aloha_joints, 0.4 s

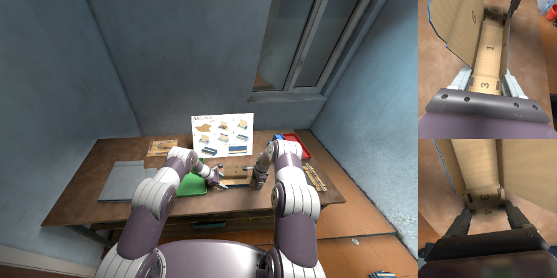R joints 10 63 13 76 -1 27 77, 518 -274 13, 1 -1 -100, 100 8 1, 77. L joints -14 68 20 68 83 42 33, 506 -78 21, 5 -70 -71, -100 -6 -1, 63. Torso joints 782. Base. Camera 26 1 843, 72 2 -69, 3 -100 0
[-0.250, 1.181, 0.357, 1.193, 1.453, 0.731, 0.584, 0.67, 0.177, 1.104, 0.231, 1.318, -0.026, 0.477, 1.341, 0.82, 0.782, 0.000, 0.000, 0.000]

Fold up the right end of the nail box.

[-0.253, 1.181, 0.355, 1.194, 1.447, 0.727, 0.591, 0.66, 0.117, 1.042, 0.253, 1.366, -0.241, 0.461, 1.592, 0.79, 0.782, 0.000, 0.000, 0.000]
